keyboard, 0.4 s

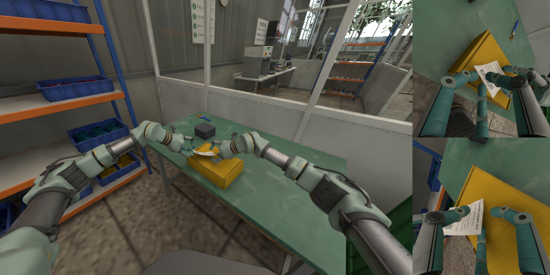R 45 464 565, -54 66 52, 48 75 -46, 43, tips 0 -32 147, 23 14 145, -25 15 146. L -77 437 565, 60 69 40, 57 -72 39, 17, tips 0 18 145, 14 -6 146, -15 -6 147. Base. Camera 561, 0 54 84, 100 0 0

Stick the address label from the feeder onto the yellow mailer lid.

R> d20 r43 s26 e4 z33 thumb 0 -1 0 index 5 1 0 middle -2 -1 0 L> a37 r33 w18 e6 z54 thumb 0 10 1 index 8 -6 0 middle -18 -12 -4
